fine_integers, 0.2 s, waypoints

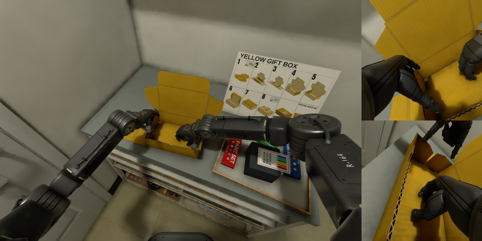R 525 -13 775, 0 0 -100, 59 81 0, 31, tips 13 18 105, 18 62 105, 3 62 105, -10 62 102, -23 64 91. L 567 116 850, 11 -25 -96, -96 23 -17, 61, tips 14 11 103, 13 -89 104, 5 -36 62, -8 -34 55, -18 -33 50. Base. Camera 127 1 1422, 63 0 -78, 0 -100 0
52533,-1262,77508,-9686,-29874,46,3125,1266,1778,10469,1789,6172,10529,294,6154,10508,-1023,6218,10220,-2341,6364,9142,56690,11619,84963,18686,-24045,4139,6121,1394,1108,10313,1287,-8905,10381,516,-3641,6247,-838,-3376,5505,-1781,-3267,4989,0,0,0

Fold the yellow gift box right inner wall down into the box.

52513,-1419,76648,-9701,-29886,32,3242,1272,1742,10460,1761,6299,10578,292,6163,10516,-1027,6260,10204,-2349,6365,9140,56675,11865,83456,18696,-24130,4114,6075,1313,1058,10338,1284,-8924,10391,571,-3641,6209,-843,-3375,5506,-1765,-3284,4979,11,-3,5
